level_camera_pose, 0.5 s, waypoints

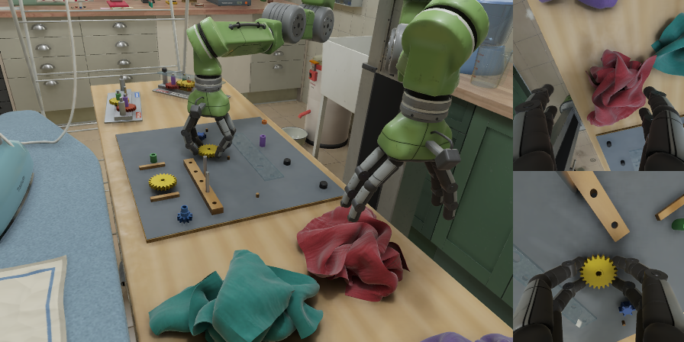R -96 424 848, 0 100 0, -98 0 21, 39, tips 19 -27 146, 18 28 146, -18 28 146, -18 -27 146. L 231 332 492, 0 100 0, -100 0 -9, 126, tips 18 74 147, 18 -74 147, -18 -74 147, -18 74 147. Base. Camera 454, 2 49 87, 100 -4 0
R476606462500600500402500521039t500500500i500500500m500500500r500500500 L558583373500600500400500491126t500500500i500500500m500500500r500500500 B500500500

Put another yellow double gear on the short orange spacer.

R475602463500600500402500521024t500514496i500480493m500480494r500519494
